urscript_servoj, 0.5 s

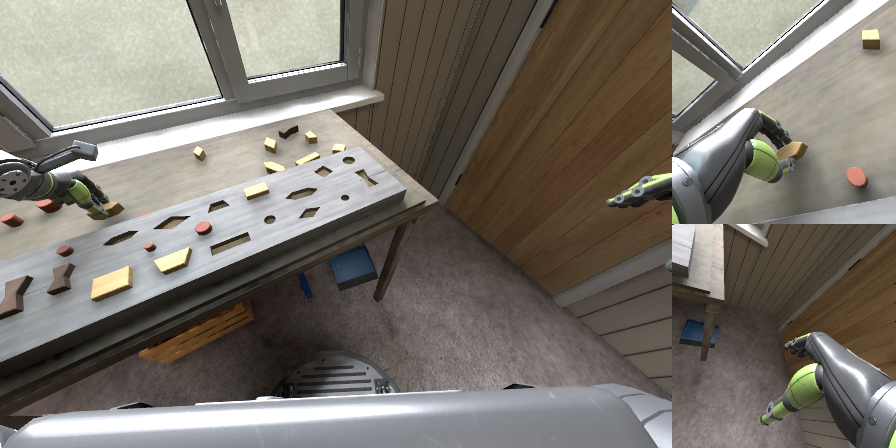R joints 115 113 -75 126 -89 91 -159, 278 -470 161, 1 0 -100, 99 -16 1, 96, tips 15 -12 123, 21 106 124, 4 106 125, -13 107 122, -28 104 102. L joints 75 87 -71 104 57 -69 58, 467 518 48, 6 2 -100, -82 -57 -6, 16, tips 14 -29 124, 23 -59 125, 5 -60 125, -10 -43 56, -22 -41 51. Torso joints 241. Base. Head -2 51. Camera 95 -3 424, 63 -3 -78, -4 -100 0
servoj([2.0044, 1.9722, -1.3132, 2.2029, -1.5617, 1.5919, -2.7686]) # right
rq_move(0) # right
set_thumb([0.015, -0.012, 0.123]) # right
set_index([0.021, 0.106, 0.124]) # right
set_middle([0.004, 0.106, 0.125]) # right
set_ring([-0.013, 0.107, 0.122]) # right
set_little([-0.028, 0.104, 0.102]) # right
servoj([1.3083, 1.5129, -1.2403, 1.8200, 1.0006, -1.2122, 1.0055]) # left
rq_move(214) # left
set_thumb([0.014, -0.029, 0.124]) # left
set_index([0.023, -0.059, 0.125]) # left
set_middle([0.005, -0.060, 0.125]) # left
set_ring([-0.010, -0.043, 0.056]) # left
set_little([-0.022, -0.041, 0.051]) # left
set_torso([0.241])
set_base([0.000, 0.000, 0.0000])
set_head([-0.0406, 0.8931])

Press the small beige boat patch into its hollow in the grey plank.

servoj([1.2822, 1.5134, -1.2559, 1.8240, 0.9757, -1.1789, 1.0337]) # left
rq_move(254) # left
set_thumb([0.018, -0.060, 0.112]) # left
set_index([0.021, -0.044, 0.119]) # left
set_middle([0.005, -0.045, 0.117]) # left
set_little([-0.021, -0.041, 0.051]) # left
set_base([0.000, 0.000, -0.0002])
